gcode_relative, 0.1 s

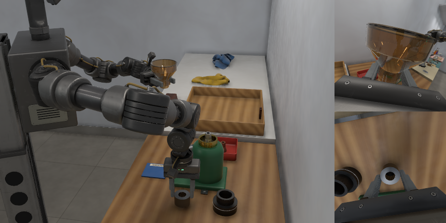R 428 -409 826, 0 0 -100, -92 40 0, 52. L 506 22 1050, 34 -94 0, -94 -34 0, 50. Base. Camera 134 -1313 1553, 24 88 -42, 96 -28 -2

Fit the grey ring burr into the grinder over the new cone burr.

T1 G91 G1 X2.2 Y2.0 Z21.0 A0.0 B0.0 C0.5 S40.5
T2 G91 G1 X0.0 Y0.0 Z0.0 A0.0 B0.0 C0.0 S40.0
